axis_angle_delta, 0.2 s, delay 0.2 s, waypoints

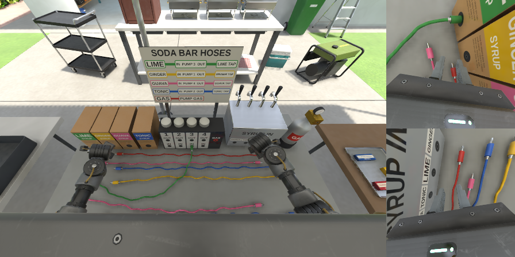R 498 -361 89, 29 -33 -90, -92 -37 -16, 28. L 481 498 78, 38 41 -83, 89 -39 21, 28. Base. Head 0 54. Camera 123 1 823, 58 0 -81, 0 -100 0

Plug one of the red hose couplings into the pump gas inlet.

right position: 0.4 -6.1 -0.9; rotation: -0.13 0.35 -0.93 16.6
left position: 0.4 -2.8 -0.6; rotation: -0.35 -0.25 0.90 16.0
base: 0.0 0.0 0.0
